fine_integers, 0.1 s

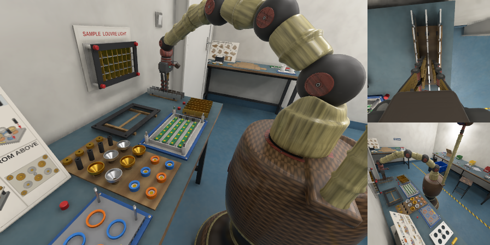R 759 -327 46, 0 0 -100, 12 -99 0, 14. Base. Camera 149 530 412, 41 -76 -50, -86 -50 7
75941,-32669,4618,-31322,-1941,-38,1407,0,0,0

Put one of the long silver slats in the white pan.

75934,-32653,4322,-31324,-1939,-53,1410,23,4,1
